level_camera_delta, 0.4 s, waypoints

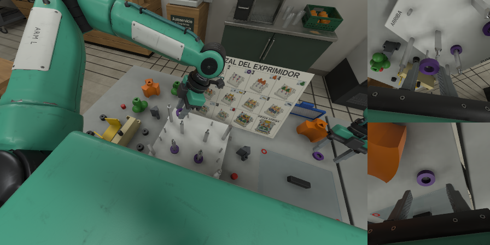R 600 524 178, -26 91 -31, 78 0 -63, 66. L -12 380 296, -40 92 -8, 19 0 -98, 36. Base. Camera 1387, 0 84 54, 100 0 0

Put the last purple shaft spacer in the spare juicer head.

R500500500 L504520485499500500464 B500500500
